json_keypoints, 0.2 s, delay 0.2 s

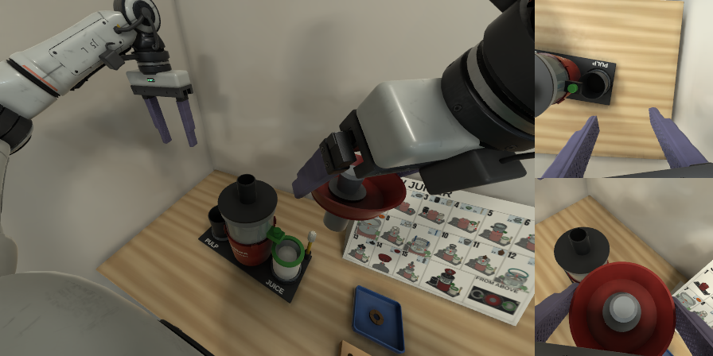R 377 33 416, 44 36 -82, 64 -77 0, 123. L 445 465 354, 0 -1 -100, -22 98 -1, 72. Base. Camera 147 39 585, 70 35 -62, 45 -89 0
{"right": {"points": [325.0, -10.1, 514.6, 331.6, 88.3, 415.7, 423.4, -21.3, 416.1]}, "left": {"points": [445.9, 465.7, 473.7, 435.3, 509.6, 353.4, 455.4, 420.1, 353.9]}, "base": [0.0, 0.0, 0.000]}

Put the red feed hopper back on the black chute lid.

{"right": {"points": [350.5, 81.3, 517.9, 360.5, 176.9, 419.8, 446.2, 75.0, 419.7]}, "left": {"points": [445.1, 466.7, 473.7, 434.9, 511.7, 353.8, 455.6, 422.2, 353.6]}, "base": [-0.1, 0.0, 0.000]}
